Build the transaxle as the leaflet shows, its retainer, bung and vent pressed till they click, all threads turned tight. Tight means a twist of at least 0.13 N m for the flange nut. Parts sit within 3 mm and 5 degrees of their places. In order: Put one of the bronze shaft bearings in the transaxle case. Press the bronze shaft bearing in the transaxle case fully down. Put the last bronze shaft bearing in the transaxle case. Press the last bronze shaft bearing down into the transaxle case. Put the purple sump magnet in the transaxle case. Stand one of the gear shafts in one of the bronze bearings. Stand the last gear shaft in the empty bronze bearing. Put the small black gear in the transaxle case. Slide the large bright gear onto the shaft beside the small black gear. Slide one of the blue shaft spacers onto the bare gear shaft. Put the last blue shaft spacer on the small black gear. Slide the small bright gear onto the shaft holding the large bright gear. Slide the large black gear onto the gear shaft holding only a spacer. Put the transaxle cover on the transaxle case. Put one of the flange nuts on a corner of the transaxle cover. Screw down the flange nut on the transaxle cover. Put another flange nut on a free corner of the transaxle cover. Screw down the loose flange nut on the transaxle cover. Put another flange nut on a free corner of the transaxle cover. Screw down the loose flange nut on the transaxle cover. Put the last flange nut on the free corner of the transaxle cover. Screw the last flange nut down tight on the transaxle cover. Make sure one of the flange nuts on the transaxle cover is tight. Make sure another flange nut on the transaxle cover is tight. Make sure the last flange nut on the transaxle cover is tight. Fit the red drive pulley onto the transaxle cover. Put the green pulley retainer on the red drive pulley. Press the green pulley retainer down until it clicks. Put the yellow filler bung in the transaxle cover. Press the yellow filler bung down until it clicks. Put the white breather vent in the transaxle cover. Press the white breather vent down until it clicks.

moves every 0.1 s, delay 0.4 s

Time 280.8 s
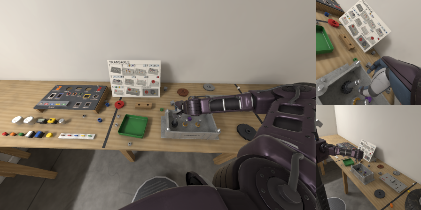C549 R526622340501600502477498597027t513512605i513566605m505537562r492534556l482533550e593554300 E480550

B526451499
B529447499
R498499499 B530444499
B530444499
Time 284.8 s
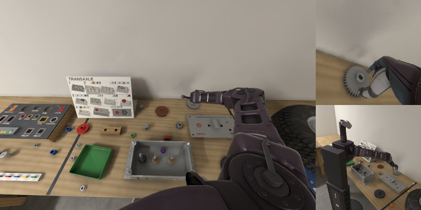C549 R566648385508599512551485585030t513510605i513568605m505537562r492534556l482533550e576567311 E480550

hold
hold
R500499498
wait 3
R499499499
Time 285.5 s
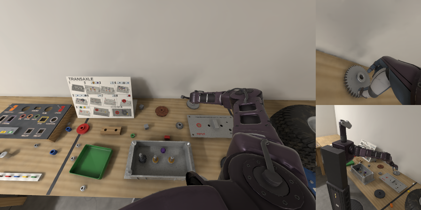C549 R566649385508599513551485585030t513510605i513568605m505537562r492534556l482533550e575568312 E480550

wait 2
R499508499499500501500
R500518499e490508503
R500521499
R499517499
R499515499
R500512499500500500500
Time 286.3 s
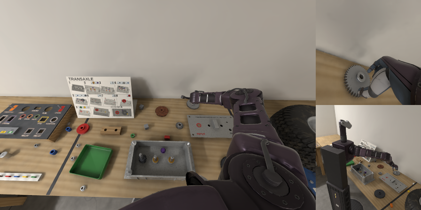C549 R566650385507599512551486585030t513510605i513568605m505537562r492534556l482533550e575568312 E480550

R499508499
R500505499
hold
hold
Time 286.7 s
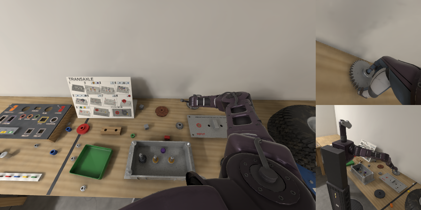C549 R566659385507599511551487585030t513510605i513568605m505537562r492534556l482533550e571573313 E480550

hold
Rt500506500i500495500
hold
Ri500495500
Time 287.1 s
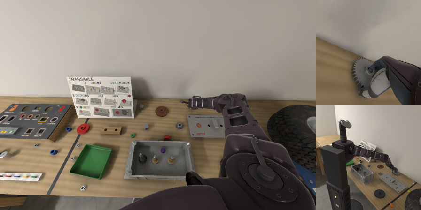C549 R566661385507599511551487585029t513510605i513568605m505537562r492534556l482533550e569575313 E480550

Rt500505500i500501500
Rt500505500i500501500
Rt501508499i501491499
Rt502526493i503473493m500500498r500500498l500500498
Rt505541482i506459482m500500497
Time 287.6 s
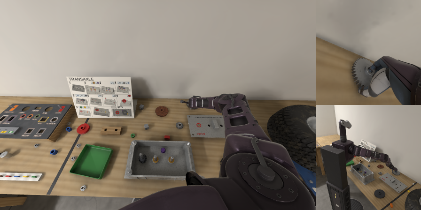C549 R566661385507599511551487585025t513513605i513565605m505537562r492534556l482533550e569575313 E480550

Rt506545478i507457478r500500497l501500498
Rt506546477i507456476m500500497l501500498
Rt506544478r500500498
Rm500500497r500500498l500500498
Rt505541479i508453475r500500498l500500498
hold
R499497499m500500498r500500498l500501498
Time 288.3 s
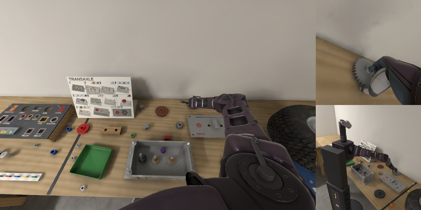C549 R566661385507599511551487585020t513518604i513565605m505537558r492534553l483533547e569575313 E480550

R499494499
R499491500
R499489499t505540480m500501498r500501498l500501499
R499488498
R500487498
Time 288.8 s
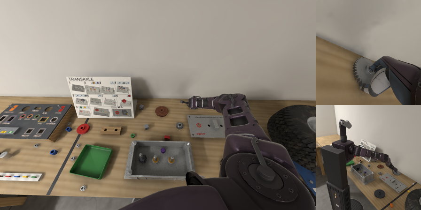C549 R566661385507599511551487585019t513520604i512566605m505537555r492534550l482534545e569575313 E480550

R499479499
R499470499
R500458498r499501499l500500499e518474496
R500450498
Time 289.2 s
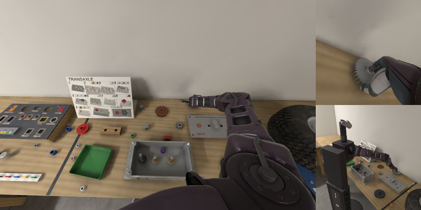C549 R566658384507599511551487585020t513520604i512566605m505538553r492534548l482535544e571573312 E480550

R499448498
R498452498
R498459498
R499469498
